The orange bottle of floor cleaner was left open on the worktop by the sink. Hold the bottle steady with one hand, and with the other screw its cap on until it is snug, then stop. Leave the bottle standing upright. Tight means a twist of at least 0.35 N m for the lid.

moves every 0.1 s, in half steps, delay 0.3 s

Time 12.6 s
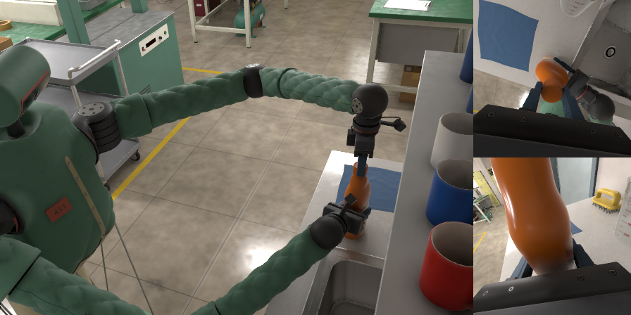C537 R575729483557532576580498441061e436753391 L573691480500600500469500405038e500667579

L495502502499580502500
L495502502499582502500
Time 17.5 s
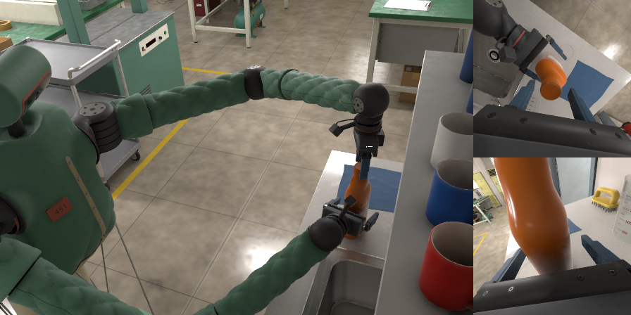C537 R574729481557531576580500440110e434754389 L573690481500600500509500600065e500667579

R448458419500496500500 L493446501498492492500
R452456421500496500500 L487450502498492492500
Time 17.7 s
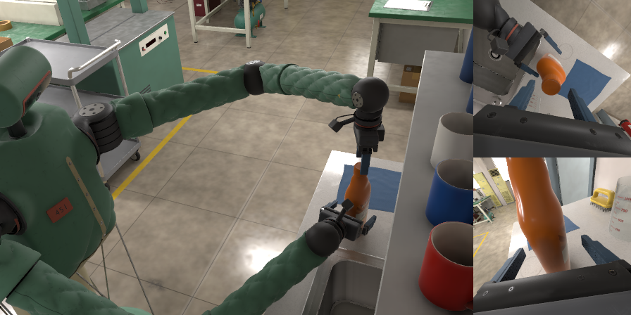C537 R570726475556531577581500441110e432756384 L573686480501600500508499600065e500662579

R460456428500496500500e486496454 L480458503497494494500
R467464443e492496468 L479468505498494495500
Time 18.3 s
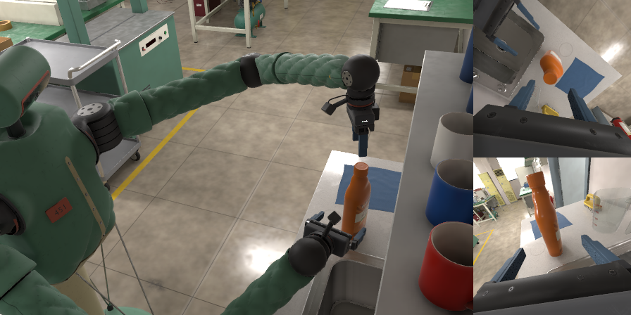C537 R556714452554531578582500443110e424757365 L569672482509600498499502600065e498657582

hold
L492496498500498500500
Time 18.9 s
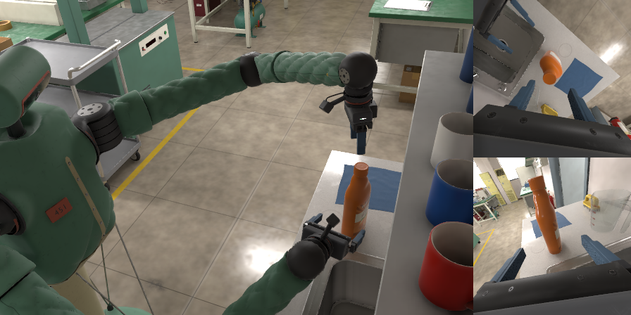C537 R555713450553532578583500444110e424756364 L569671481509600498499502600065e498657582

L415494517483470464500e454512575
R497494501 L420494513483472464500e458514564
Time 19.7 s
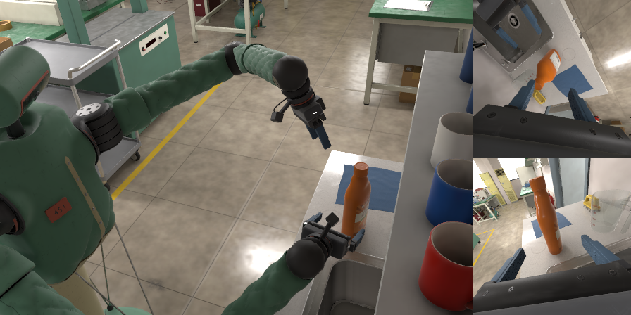C537 R555713451553532578583500444110e424756364 L544670487541591491472522594065e483657605

hold
L496496500
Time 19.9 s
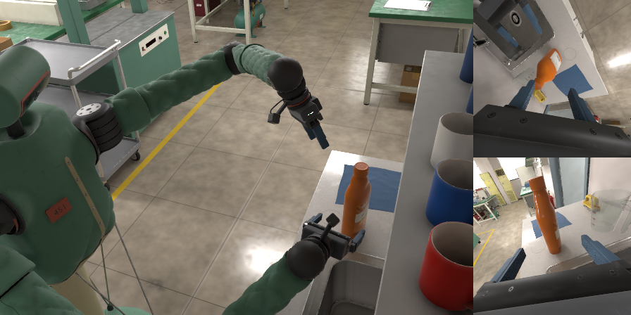C537 R555713450553532578583500444110e424756364 L544670486542590491472522593065e483657606

R498496499
hold
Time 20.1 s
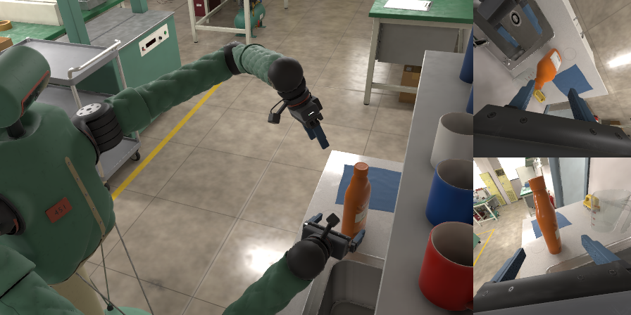C537 R555713451553532578583500444110e424756364 L544670487542590491472522593065e483657606

hold
hold
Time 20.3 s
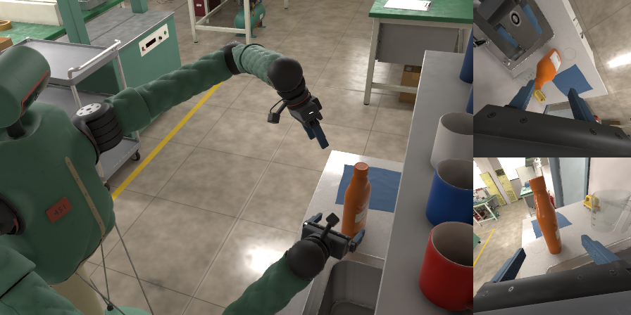C537 R555713451553532578583500444110e424756364 L544670487542590491472522593065e483657606

hold
hold
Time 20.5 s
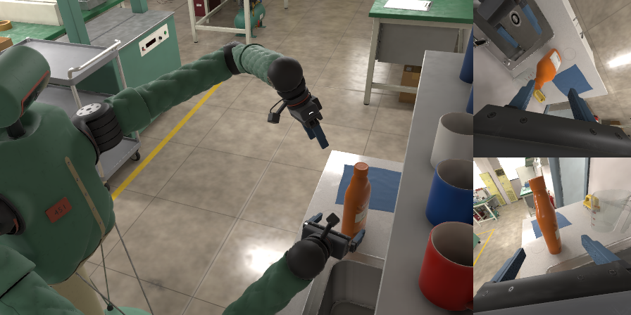C537 R555713451553532578583500444110e424756364 L544670487542591491472522593065e483657606

hold
hold
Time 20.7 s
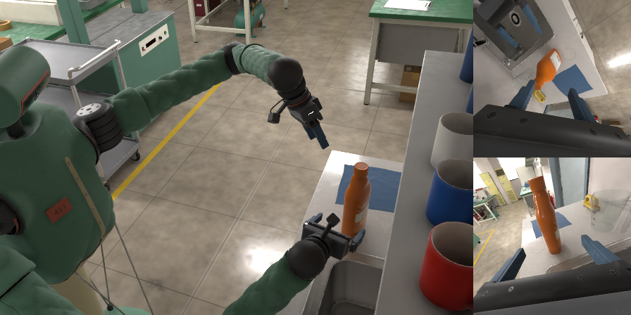C537 R555713451553532578583500444110e424756364 L544670487541591491472522593065e483657606

hold
hold
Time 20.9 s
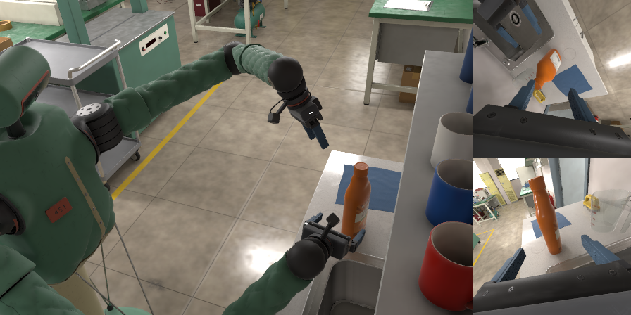C537 R555713451553532578583500444110e424756364 L544670487541591491472522593065e483657606

done
